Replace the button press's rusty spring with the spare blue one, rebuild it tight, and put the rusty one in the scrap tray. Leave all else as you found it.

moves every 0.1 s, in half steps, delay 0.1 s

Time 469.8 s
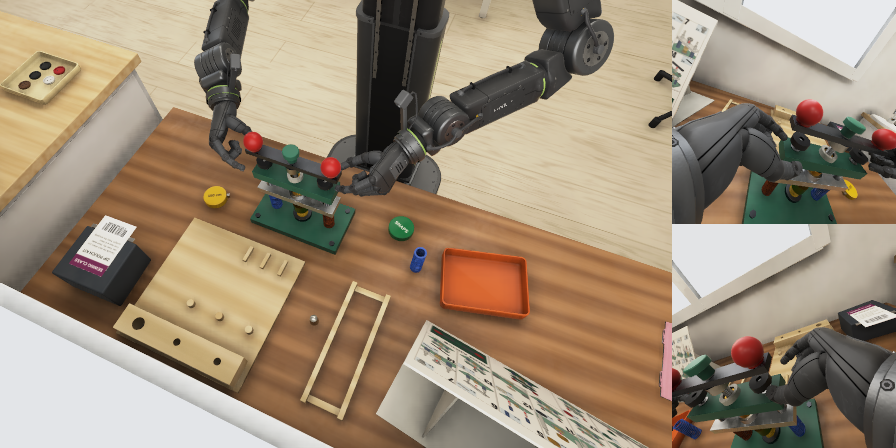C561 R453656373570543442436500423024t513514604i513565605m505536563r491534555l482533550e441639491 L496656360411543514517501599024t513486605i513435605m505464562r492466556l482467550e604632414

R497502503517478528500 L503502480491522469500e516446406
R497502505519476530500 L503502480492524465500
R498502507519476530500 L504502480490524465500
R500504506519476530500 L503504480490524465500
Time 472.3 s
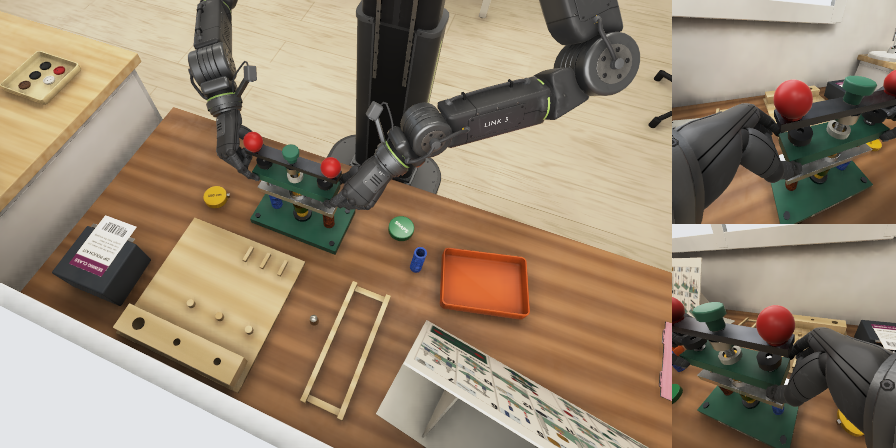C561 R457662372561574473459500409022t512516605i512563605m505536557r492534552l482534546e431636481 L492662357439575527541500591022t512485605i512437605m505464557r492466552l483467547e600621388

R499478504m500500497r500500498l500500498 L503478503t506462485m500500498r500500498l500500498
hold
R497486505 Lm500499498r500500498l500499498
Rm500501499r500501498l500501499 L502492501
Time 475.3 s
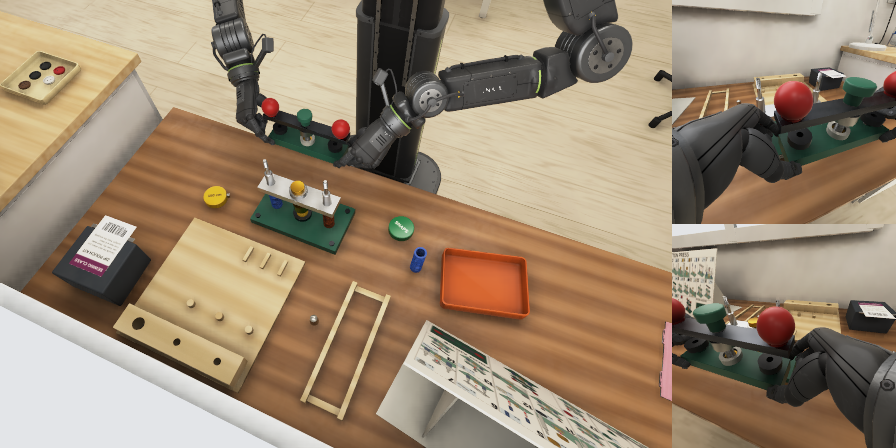C561 R462672400562574472459500409022t511515605i512563605m505537553r492535548l482535543e432629508 L496672384439574528542500591023t512485605i512437605m505462553r492465547l482465543e607628405

R500586506 L506586505e478524523
R500570506 L506572505e478520519
R499552504 L505554503
R497536505 L505538503
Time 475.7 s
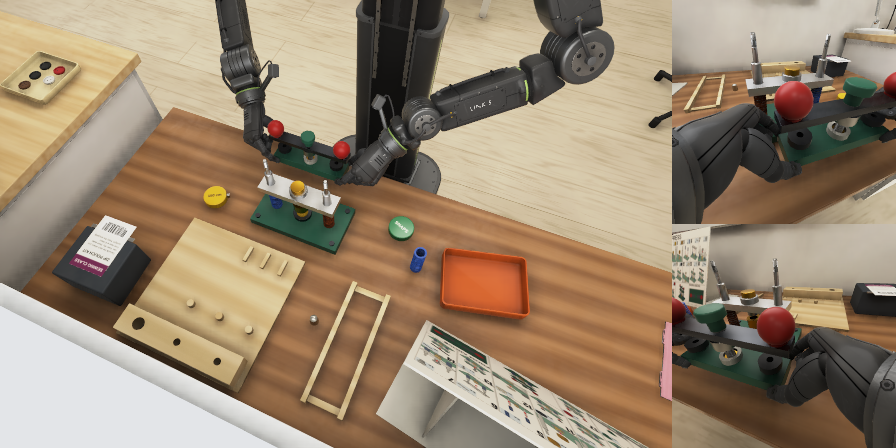C561 R462687400562574472459500409022t511515605i512563605m505537553r492535548l482535543e433631505 L496687385439574528542500591023t512485605i512437605m505462553r492465547l482465543e603632410

R499526504 L505526503
R499522504 L505520503
R499516504 L505516503
hold
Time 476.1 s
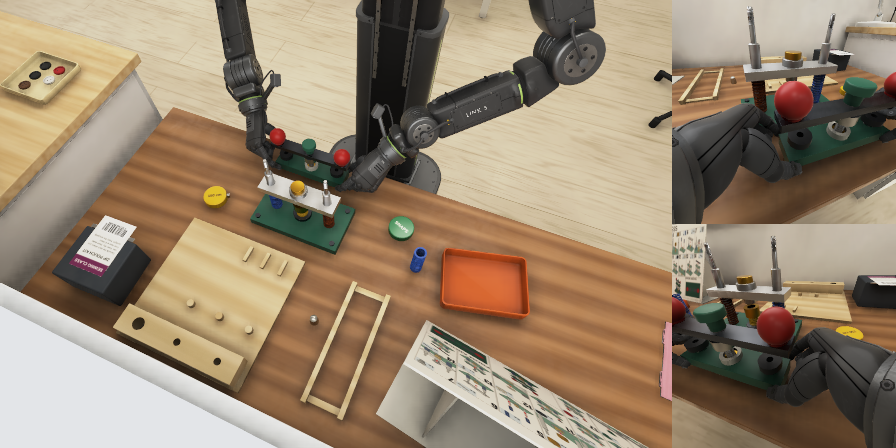C561 R462692400561574472459500409022t511515605i512563605m505537553r492535548l482535543e433632503 L496692385439574528542500591023t512485605i512437605m505462553r492465547l482465543e601634412

hold
hold
L503502503t505470490i505529490r500499500
Lt501489498i501510498
Lt499500500i498500500r500501500
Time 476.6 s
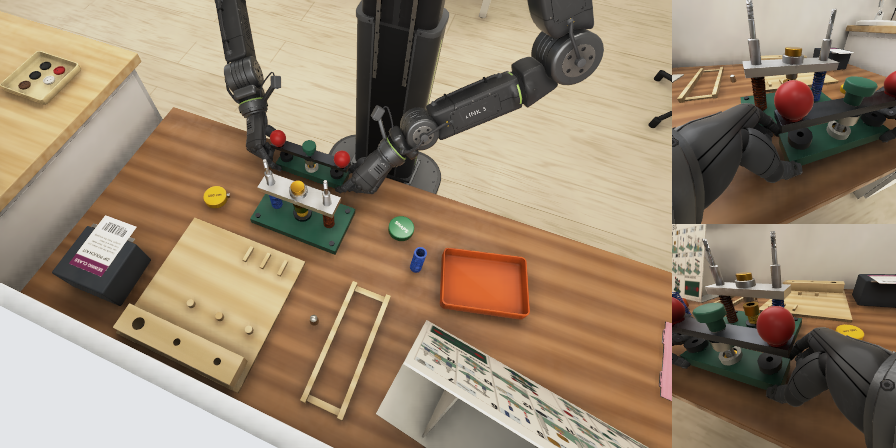C561 R462693400561574472459499409022t512515605i512563605m505537553r492535548l482535543e433632502 L496693385439574527541500591023t513485605i513437605m505462553r492465547l482465543e600634412

Lt499501500i498499500r500501500
L501498502t500502500i500499500
Lt500502500i500499500
Lt500506499i500496499m500501501r500500501l500501501
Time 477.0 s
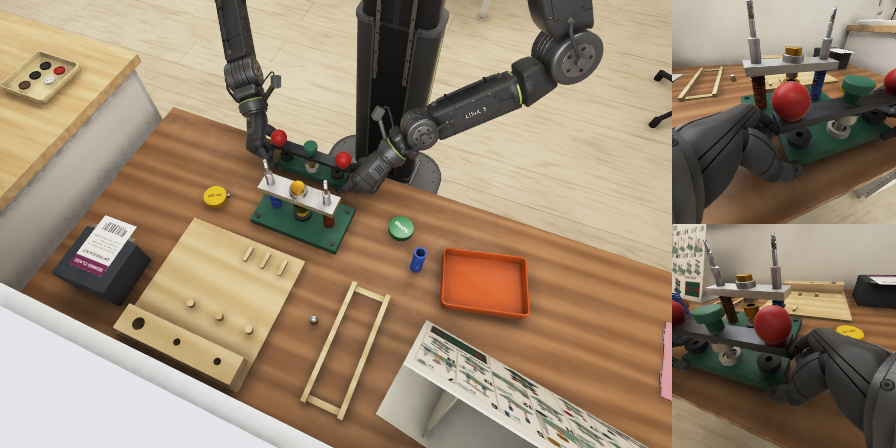C561 R462692400561574472459499409022t512515605i512563605m505537553r492535548l482535543e433632502 L497694385439574527541500591027t512487605i512434606m505462553r492465547l482465543e600634412

Lt500509499i500490499m500501505l500500502
Li501491500r500501505l500501503
Lt501504500i501496500m500500505r500501503
L502498501t501500500i501501500m500500505l501502504
